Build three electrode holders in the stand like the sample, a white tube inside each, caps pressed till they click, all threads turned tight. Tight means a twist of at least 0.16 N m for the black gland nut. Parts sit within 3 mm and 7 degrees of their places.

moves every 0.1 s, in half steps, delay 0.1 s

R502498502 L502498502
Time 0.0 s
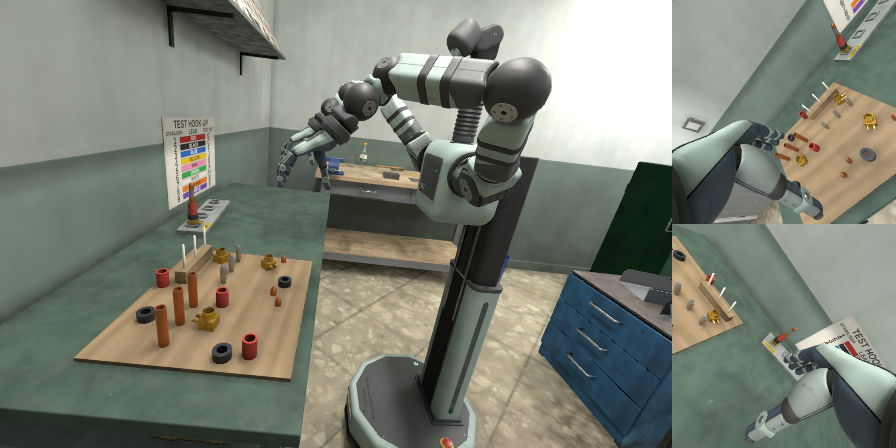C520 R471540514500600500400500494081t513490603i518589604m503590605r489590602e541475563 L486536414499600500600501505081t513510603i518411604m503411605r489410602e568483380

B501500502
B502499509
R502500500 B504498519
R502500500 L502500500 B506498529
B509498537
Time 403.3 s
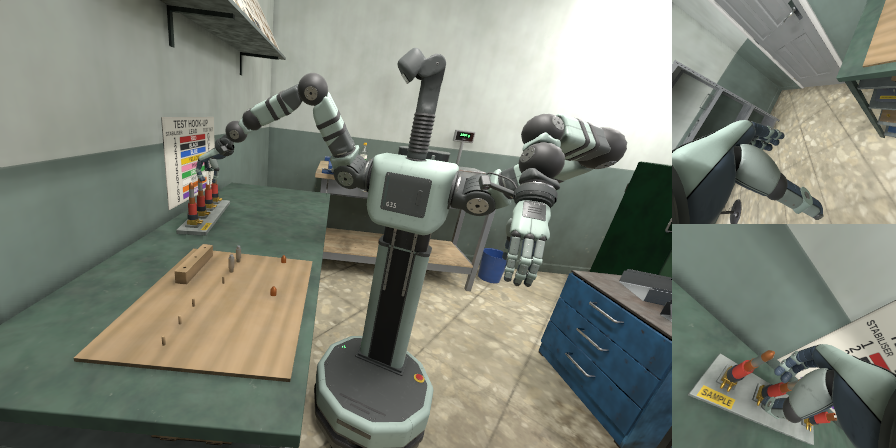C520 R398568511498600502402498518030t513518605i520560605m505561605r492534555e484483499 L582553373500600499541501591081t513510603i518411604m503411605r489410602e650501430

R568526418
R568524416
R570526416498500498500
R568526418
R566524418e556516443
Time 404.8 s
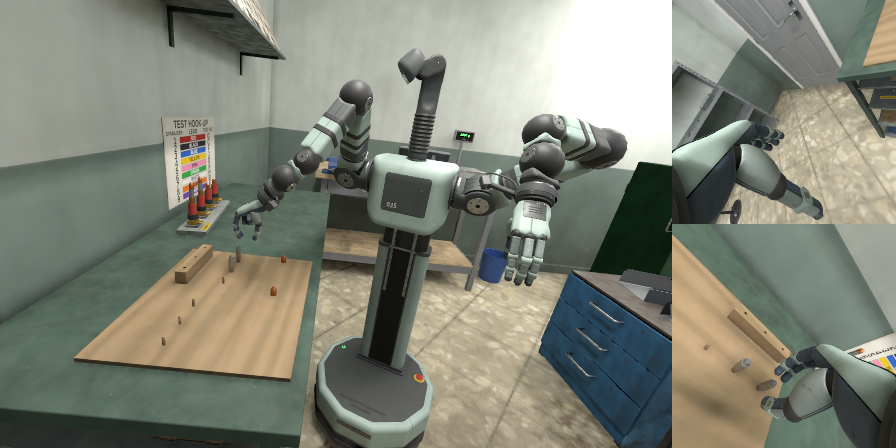C520 R451589445500600501402499518030t513518605i520560605m505561605r492534555e511488474 L583553373499600499541501591081t513510603i518411604m503411605r489410602e651501430

R568526418e497532466
R566526418498500498500e499536462
R564528421e501544460
R560530427e501548458
R544536448e495548462
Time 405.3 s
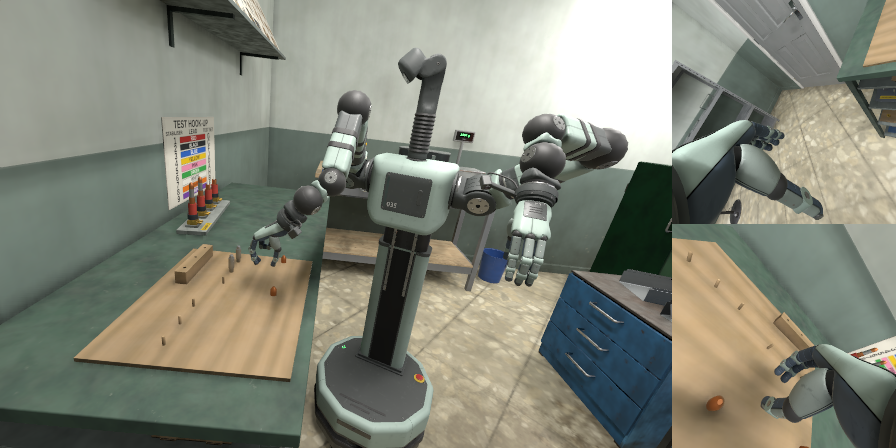C520 R467596425500600501402500518030t513518605i520560605m505561605r492534555e511498464 L583553373499600499541501591081t513510603i518411604m503411605r489410602e651501430

R524540472e493542468
R507528491
hold
hold
hold
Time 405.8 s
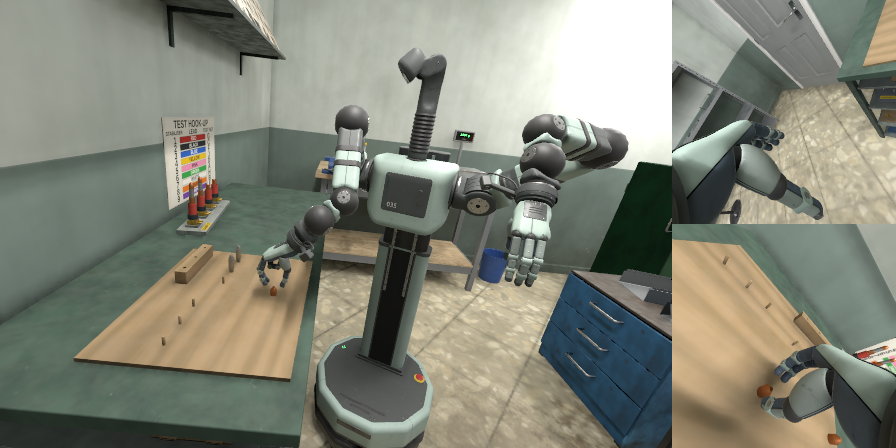C520 R472602419500600501402500518030t513518605i520560605m505561605r492534555e510504460 L583553373499600499541501591081t513510603i518411604m503411605r489410602e651501430

hold
R498500502
R496502502
hold
R496500504
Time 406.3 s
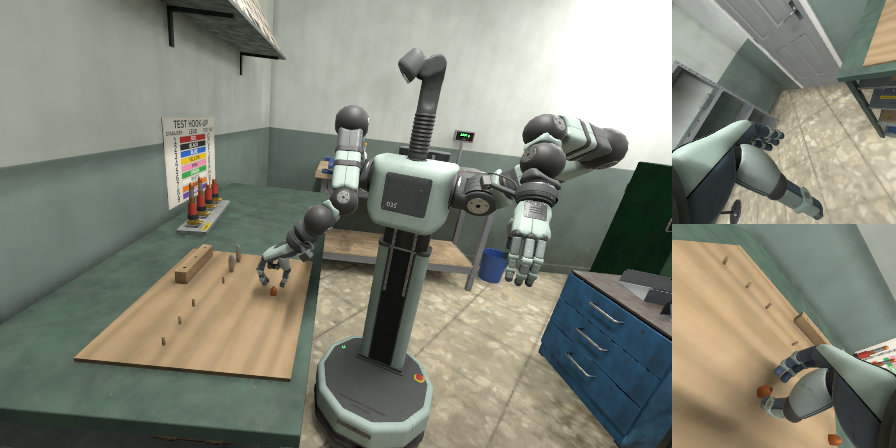C520 R472602419500600501402500518030t513518605i520560605m505561605r492534555e510504460 L583553372499600499541501591081t513510603i518411604m503411605r489410602e651501430

hold
hold
hold
R500506504t500504500i500496500m500496500
R502514504t500505500i500495500m500495500
R502522504t500505500i500495500m500494500
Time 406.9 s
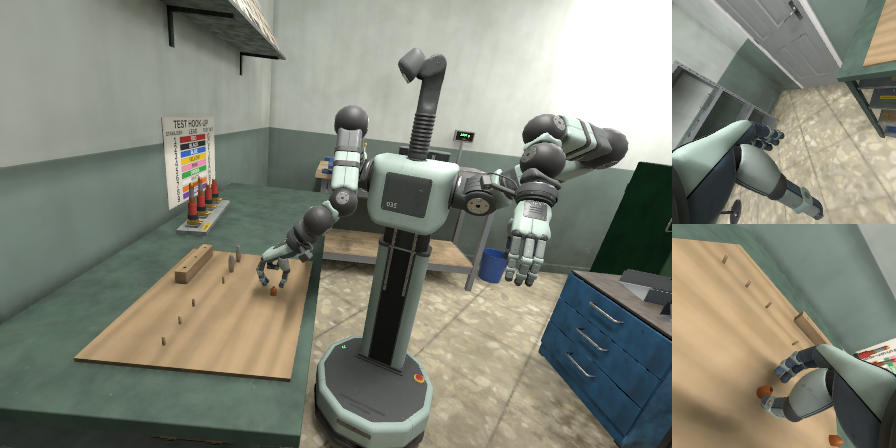C520 R472604420500600501402500518024t513521605i520557605m505558606r492534555e510504460 L583553373499600499541501591081t513510603i518411604m503411605r489410602e651501430

R500526504t500505500i500494500m500494500
R498522504t500504500i500494500m500494500
R498516502t500504500i500494500m500494500
R500506502t500505500i500494500m500494500
R500502504t499500500i500494500m500499500
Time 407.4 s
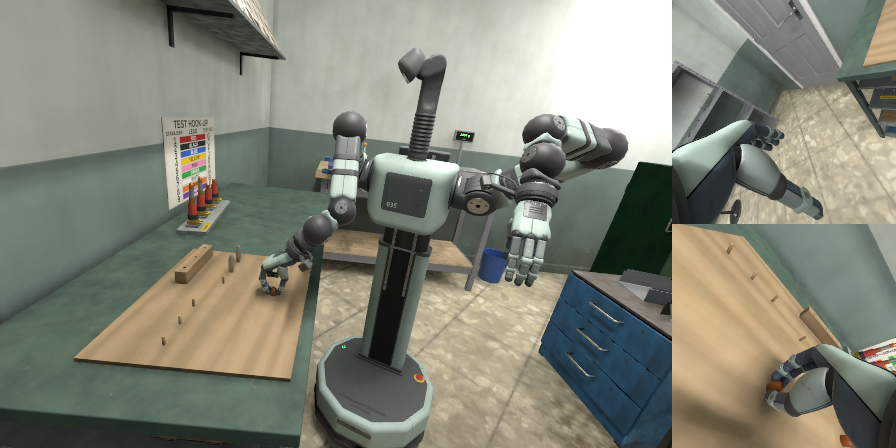C520 R472609420500600501402500518011t513526605i520549606m505550606r492534555e509508458 L583553373499600499541501591081t513510603i518411604m503411605r489410602e651501430

Rt500503499i500498499m500498499
Rt500508498i499497499m500496498r500500499
Rt501511497i499498498m500495498r500500497
Rt501510497
Rt501510497i499496498m499495498
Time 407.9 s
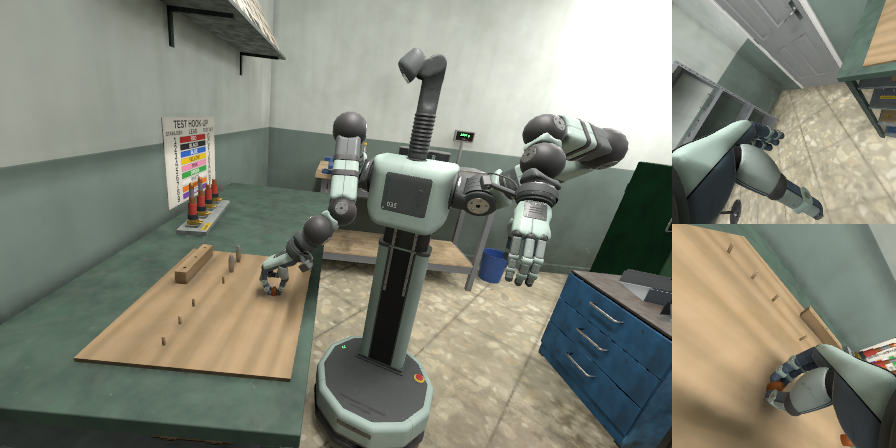C520 R472609420500600501402500518009t513527605i520548605m506549606r492534553e509508458 L583553373499600499541501591081t513510603i518411604m503411605r489410602e651501430

Rm499494498r500500498
Rr500500498
R500492502
R496484504r500500498
R485470511
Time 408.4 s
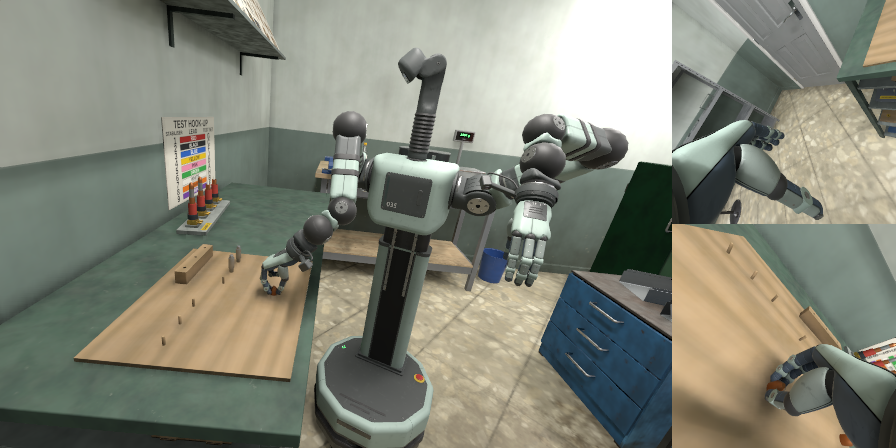C520 R472607420500600501402500518009t513527604i520548605m505549606r492534550e509507458 L583553372499600499541501591081t513510603i518411604m503411605r489410602e651501430

R468460523
R443458539r500501498
R422460554
R412460559
R412460559
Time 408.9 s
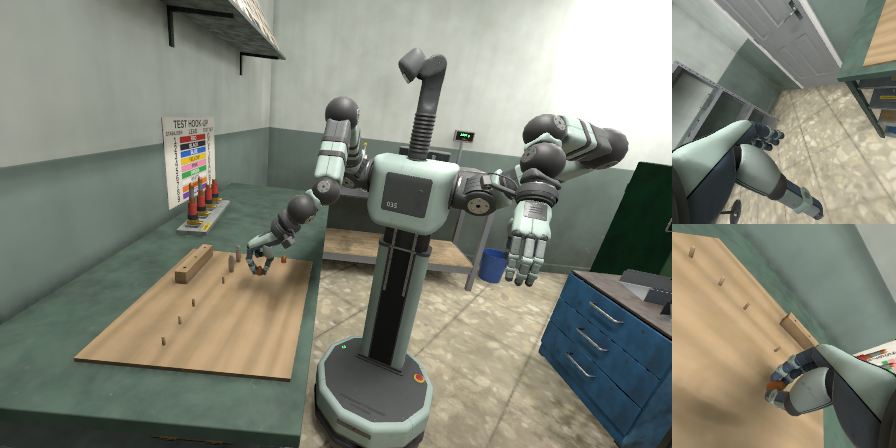C520 R454596431501600501402500518009t513527604i520548605m505549606r492535548e501497467 L583553373499600499541501591081t513510603i518411604m503411605r489410602e651501430

R412462559
R416468557
R435490545
R460512529
R481516516
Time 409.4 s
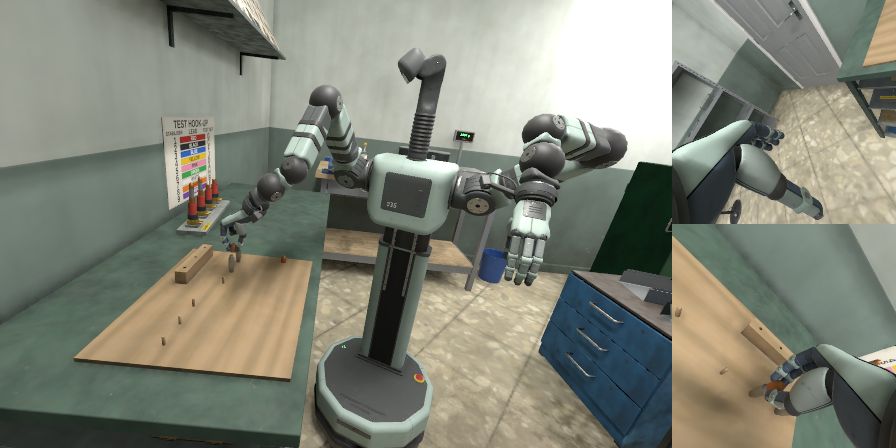C520 R438594442501600501402501518009t513527604i520548605m505549606r492535548e491493476 L583553373499600499541501591081t513510603i518411604m503411605r489410602e651501430

R494506504
hold
hold
hold
hold
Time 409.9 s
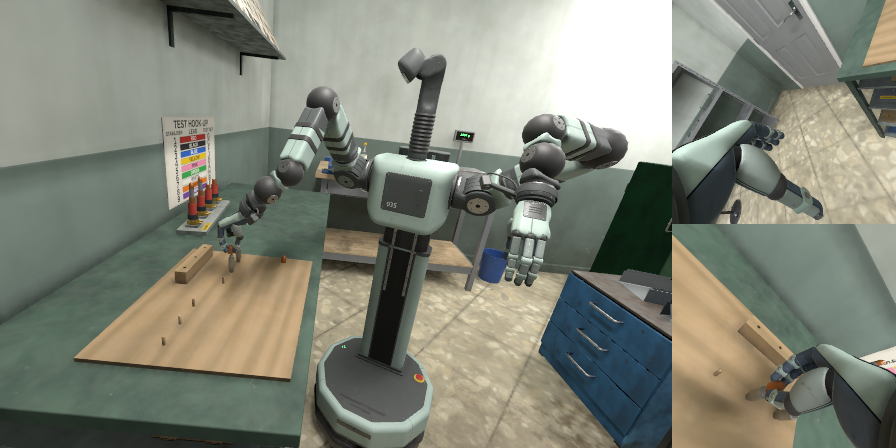C520 R437594442500600501402500518009t513527604i520548605m505549606r492535548e490494476 L583553373499600499541501591081t513510603i518411604m503411605r489410602e651501430

hold
R502498502
hold
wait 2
R500502502
R502506502498500502500
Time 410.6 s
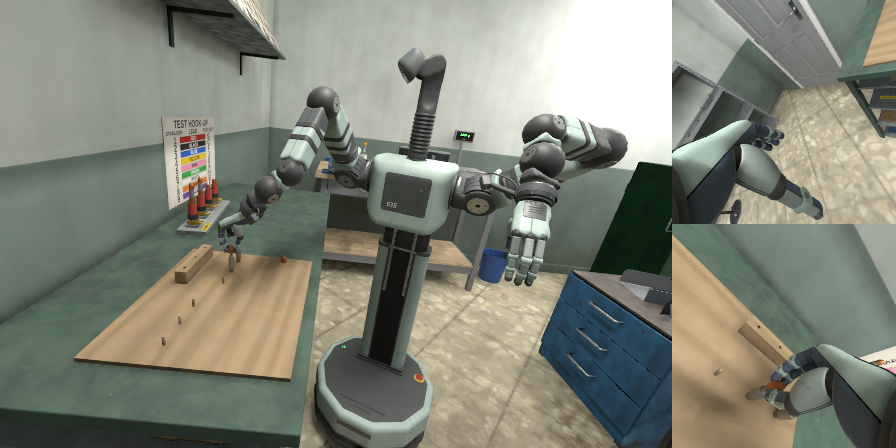C520 R438594442500600500402500518009t513527604i520548605m505549606r492535548e490494475 L583553373499600499541501591081t513510603i518411604m503411605r489410602e651501430

R502508504
R502508504
R500510502t499509498i499496499m500494497r500501499
R500510502
R500506502
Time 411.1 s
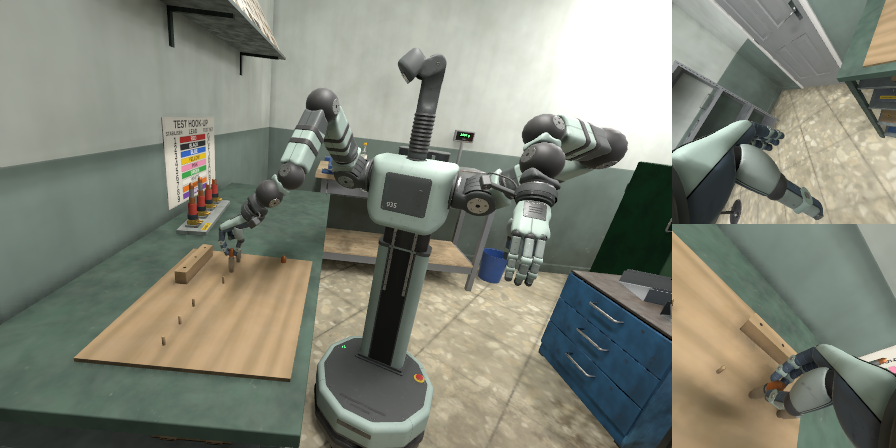C520 R438597442499600500402500518009t513527605i520548605m505549606r492536547e490495474 L583553373499600499541501591081t513510603i518411604m503411605r489410602e651501430

R500502502
hold
hold
R500502502t500505499i500498500m500497499
R500504502t501500500i500500501m500499500
Rt500499500i500501500m500501500
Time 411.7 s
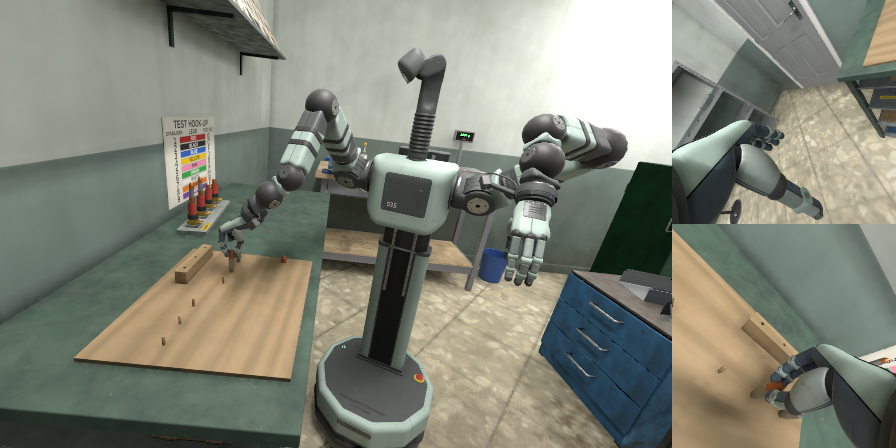C520 R438597442499600500402499518010t512526605i520548606m505549606r492536547e489496474 L583553373499600499541501591081t513510603i518411604m503411605r489410602e651501430

hold
Rt500499500i500501499m500501500
R500496502i500502500m500502500
R500488504t500495500i500506500m500506500
R500480504t500493499i500509500m500509499r500499504
